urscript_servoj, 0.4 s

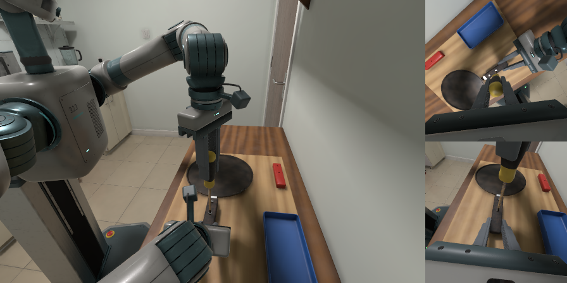R joints 73 81 -86 125 -69 44 -46, 473 -276 50, 19 68 -71, 96 -26 0, 29. L joints 113 -14 -95 76 114 -86 46, 486 -238 208, 0 0 -100, -68 -74 0, 29. Torso joints 606. Base. Camera 455 -623 505, 9 87 -49, 99 -12 -2
servoj([1.2698, 1.4214, -1.5033, 2.1813, -1.2026, 0.7710, -0.8016]) # right
rq_move(196) # right
servoj([1.9786, -0.2527, -1.6510, 1.3232, 1.9980, -1.4956, 0.8013]) # left
rq_move(198) # left
set_torso([0.606])
set_base([0.000, 0.000, 0.0000])

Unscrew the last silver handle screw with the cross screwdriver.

servoj([1.2695, 1.4217, -1.5029, 2.1802, -1.1999, 0.7712, -0.8039]) # right
rq_move(254) # right
servoj([2.0765, -0.2691, -1.7820, 1.3217, 2.1359, -1.3893, 1.7576]) # left
rq_move(255) # left
set_base([0.000, 0.000, 0.0001])
